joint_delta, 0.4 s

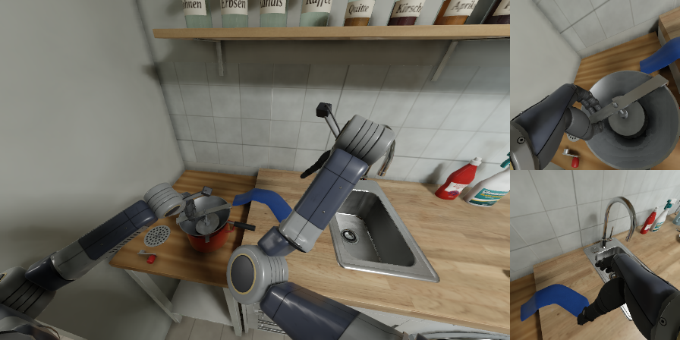R joints -46 75 45 104 -60 -98 28, 547 -162 1205, 39 39 -84, 60 -80 -9, 96, tips 15 -12 123, 21 106 124, 4 106 125, -13 107 122, -28 104 102. L joints 60 67 -84 106 36 -82 68, 525 263 997, 5 -7 -100, -91 -40 -2, 19, tips 15 -29 124, 24 -63 125, 6 -63 125, -10 -43 56, -22 -41 51. Torso joints 630. Base. Camera 121 6 1508, 81 4 -59, 5 -100 0

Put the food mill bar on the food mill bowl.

R500500500500500500500500 L466533515517525447526518t500512500i500487500m500486500r500502504l500500503 B500500500
